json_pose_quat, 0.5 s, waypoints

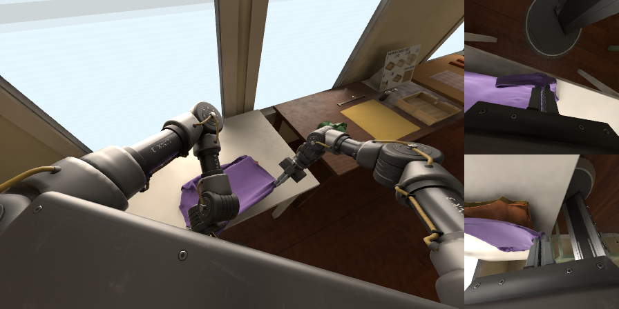R 481 -113 113, -45 46 -77, -63 -77 -9, 3. L 201 122 126, 0 0 -100, -70 71 0, 5. Base. Head 14 54. Camera 121 18 787, 56 14 -81, 25 -97 0
{"right": {"position": [0.481, -0.113, 0.113], "rotation": [0.154, -0.891, 0.300, 0.304], "gripper": 0.003}, "left": {"position": [0.201, 0.122, 0.126], "rotation": [0.000, 0.379, -0.925, 0.000], "gripper": 0.005}, "base": [0.000, 0.000, 0.000], "head": [0.249, 0.950]}

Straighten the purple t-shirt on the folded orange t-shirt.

{"right": {"position": [0.488, -0.107, 0.119], "rotation": [0.135, -0.855, 0.361, 0.348]}, "left": {"position": [0.214, 0.134, 0.132], "rotation": [0.000, 0.379, -0.925, 0.001], "gripper": 0.004}}
